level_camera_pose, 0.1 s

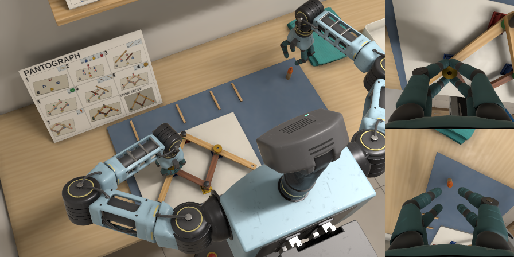R 351 1265 903, 0 100 -1, 73 -1 -69, 28, tips 19 -22 131, 19 23 131, -19 23 131, -19 -23 131. L -85 1342 514, 0 100 0, 85 0 53, 0, tips 19 5 131, 19 -7 132, -19 -7 131, -19 7 132. Base. Camera 2242, -1 90 44, 100 1 0
R588816476500600499573499431028t500500500i500500500m500500500r500500500 L479836379500600500585500553000t500500500i500500500m500500500r500500500 B500500500

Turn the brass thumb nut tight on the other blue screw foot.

R588816476500600499573499431029 L479836379501600500600499491000t500493497i500512495m500509496r500489495
